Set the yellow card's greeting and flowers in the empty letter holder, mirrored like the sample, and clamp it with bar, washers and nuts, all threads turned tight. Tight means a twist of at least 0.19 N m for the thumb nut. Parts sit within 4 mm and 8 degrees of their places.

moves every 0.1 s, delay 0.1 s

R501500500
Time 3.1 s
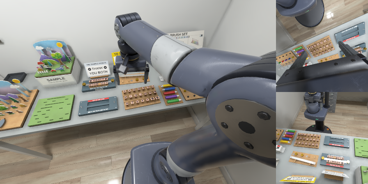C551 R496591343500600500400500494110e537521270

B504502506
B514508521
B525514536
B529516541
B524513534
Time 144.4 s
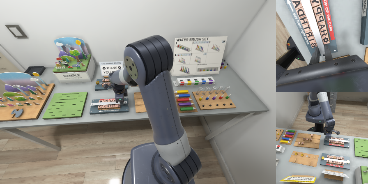C551 R476659360500600500494500600019e508538311

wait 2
R500500500499500501500
R500501500
R501502500
R501503499
R501504499
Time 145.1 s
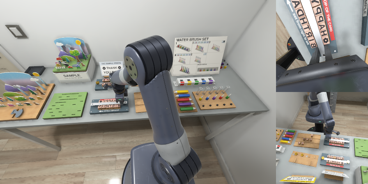C551 R475659360500600499494501600019e508539312

R501505499
R501505500
R501505500
R501504500
R501503499
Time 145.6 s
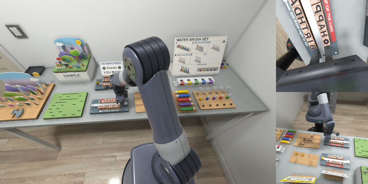C551 R476663360500600499494501600019e507540313

hold
hold
hold
R501499500500500500510
hold
hold
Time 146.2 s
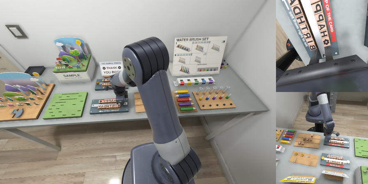C551 R476663360500600499494501600024e507540314

hold
R501493499
R501481499
R507473508501502500500
R518474522501505500500
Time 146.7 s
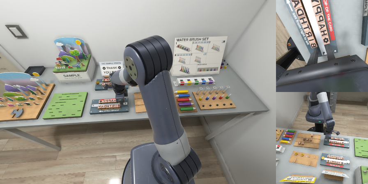C551 R476658360500600499494501600029e508539312

R528481534500507500500
R533489540499508500500
R534495542500509500500
R534498543501509500500
R534501542501508500500
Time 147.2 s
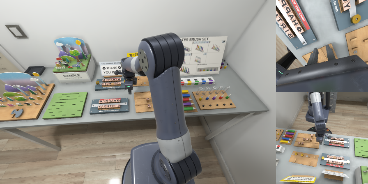C551 R491651380500600499509501600029e516539317

R534503543500509500500
R534505543500509500500
R533507542501509500500
R531510539501508499500
R528515534501507499500
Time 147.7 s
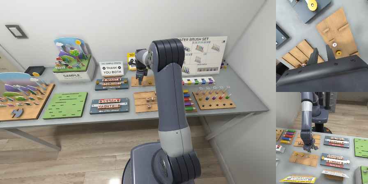C551 R510654403499600500525501597029e524549331

R521517525501505500500
R510516511
R503511503500501500500
R501505500
hold
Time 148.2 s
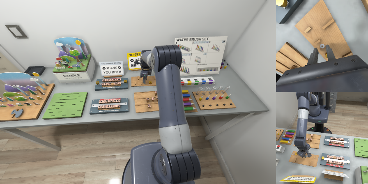C551 R517662412500600499531501595029e527558340

R500499499
hold
hold
hold
R500499498
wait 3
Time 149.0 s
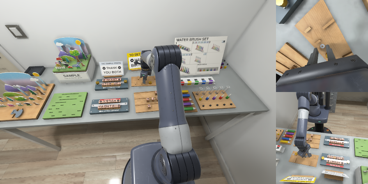C551 R517662412500600500531500595029e527559340

R501505499501500500500
R501510499
R501511499
R500508499
R500505499
R500503499
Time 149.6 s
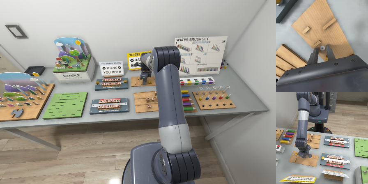C551 R517666412500600500531500595029e527560341

R501501499
hold
hold
hold
R501500499500500500471
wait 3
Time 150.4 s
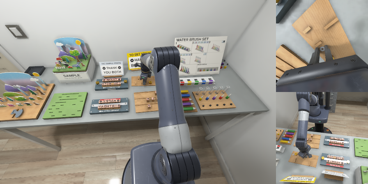C551 R517667412500600500531500595016e527561342

hold
hold
R500488499
R498476497
R486471490
R473474482
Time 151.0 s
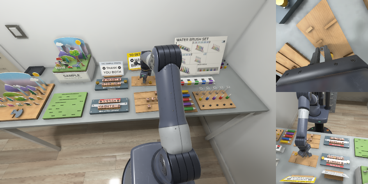C551 R516661411500600500532500595016e527558340

R464480476
R460487474
R457491472
R457493472
R457494472
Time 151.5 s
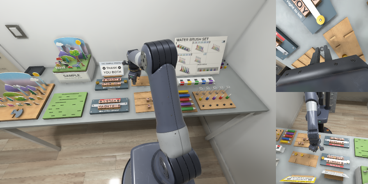C551 R495653398500600500531499595016e518549330

R457494472
R456495471
R457496471
R458497472
R456497472
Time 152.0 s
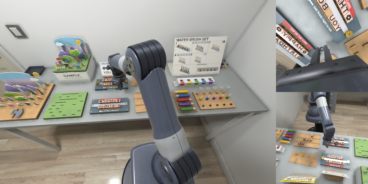C551 R470650383500600500531499595016e508546322

R457498473
R457499472
R457500472
R457500472
R457502472
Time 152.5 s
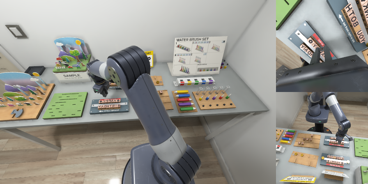C551 R446650369500600500531499595016e496547315

R459504473
R467509478
R476513485
R488514492
R496513496
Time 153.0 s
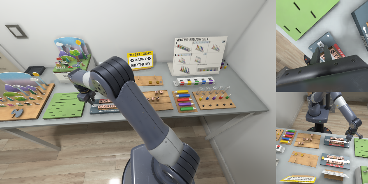C551 R427655357500600500531500595016e485552311

R501507499
hold
R501499500
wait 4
R502499500
hold
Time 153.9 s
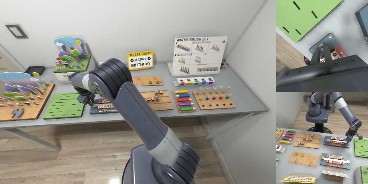C551 R427658357500600500531500595016e484554311

hold
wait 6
R500500499
R500502499
R499504499
R500504499
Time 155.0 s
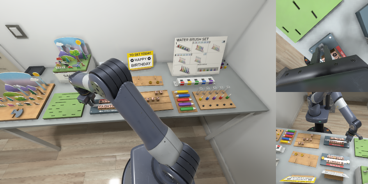C551 R427658357500600500531500595016e483554311

R501504499
R501504499
R501504499
R501504500
R501503500
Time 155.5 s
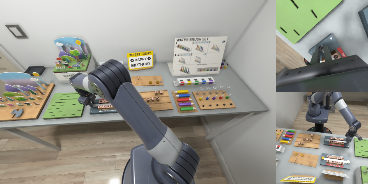C551 R427661357500600500531500595016e483556312

hold
R501500499
hold
hold
R501499500500500500512
hold
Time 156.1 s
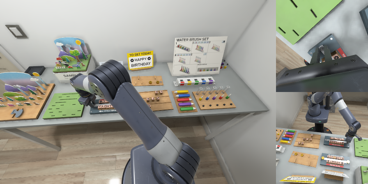C551 R427662357500600500531500595016e482556312

hold
hold
R501494499
R501482499
R509474503
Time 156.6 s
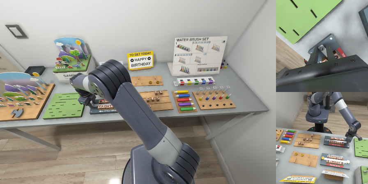C551 R427660357500600500531500595028e483556312

R526476511500498500500
R540483518500497500500
R546489520500497500500
R548494521500497500500
R550497522500497500500
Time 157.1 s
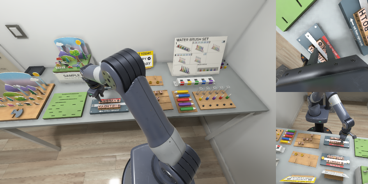C551 R444651365500600500528500596028e493547312

R549498522500498500500
R549498522500497500500
R549499522500497499500
R548499522500497499500
R548499522500497500500
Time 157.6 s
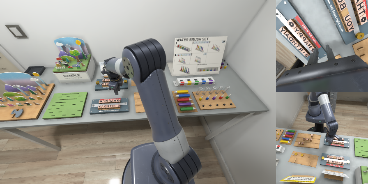C551 R471650377500600500522500597028e506543317

R549500522500497500500
R549501522501497500500
R549501522501497499500
R549501521500497499500
R548502522500498500500
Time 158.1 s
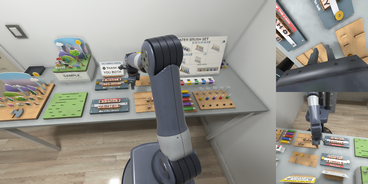C551 R497651389500600500516500599028e518542323

R548502522500498500500
R548503522500497500500
R549504522500497500500
R549504522501497499500
R549505522501497499500
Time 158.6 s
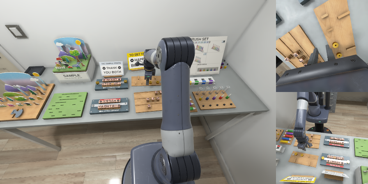C551 R524653401499600499512501599028e530547330

R548506522500497500500
R546508521500497500500
R541511518
R531513513501498499500
R517514507
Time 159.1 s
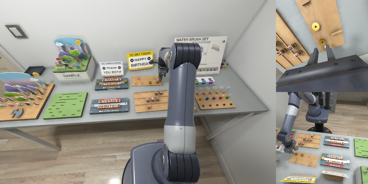C551 R548658412500600499507501600028e542555338

R506511502
R501504500500500500500
hold
hold
R500500499
hold
